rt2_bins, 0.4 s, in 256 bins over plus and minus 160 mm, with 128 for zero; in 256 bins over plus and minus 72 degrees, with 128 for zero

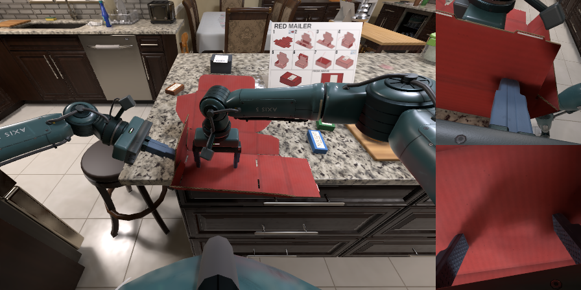R 479 3 930, 5 0 -100, 2 100 0, 100. L 437 115 1012, -6 -88 -47, -100 7 0, 0. Base. Head 0 43. Camera 111 0 1347, 73 0 -68, 0 -100 0

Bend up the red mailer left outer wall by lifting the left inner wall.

0 128 128 128 128 128 128 24 128 126 128 128 128 128 255 128 128 128 128 128
